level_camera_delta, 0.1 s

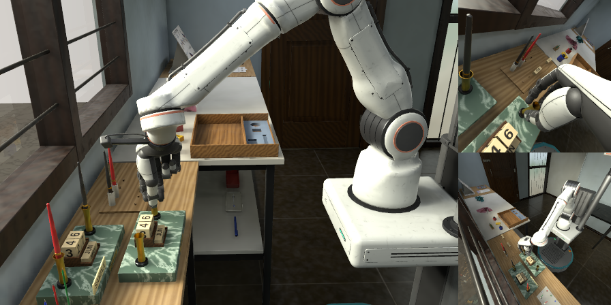R -193 504 914, 1 100 0, -28 0 96, 8, tips 25 50 176, 37 84 179, 3 75 178, -14 59 88, -31 58 79. Base. Camera 592, 0 39 92, 100 1 0

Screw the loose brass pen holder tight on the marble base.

R500500500500500500497t489503499i504490500m507508499r500500499l500500500 B500500500
